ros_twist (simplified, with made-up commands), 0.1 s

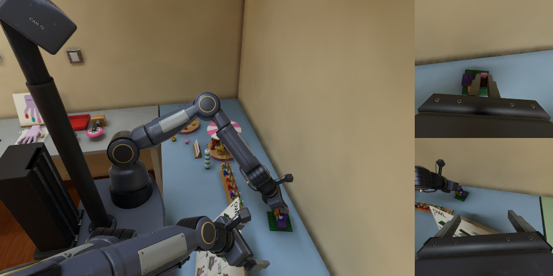R 413 -217 338, 68 18 -71, 25 -97 0, 110. L 652 20 127, 56 -13 -82, -23 -97 0, 15. Base. Camera 236 -565 987, 14 78 -61, 98 -18 -1

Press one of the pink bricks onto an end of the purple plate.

right_twist: {linear: {x: 0.000, y: 0.000, z: 0.000}, angular: {x: 0.00, y: 0.00, z: 0.00}}
right_gripper: {position: 0.110}
left_twist: {linear: {x: 0.002, y: 0.003, z: -0.005}, angular: {x: 0.00, y: 0.00, z: 0.00}}
left_gripper: {position: 0.000}
cmd_vel: {linear: {x: 0.000, y: 0.000}, angular: {z: 0.00}}
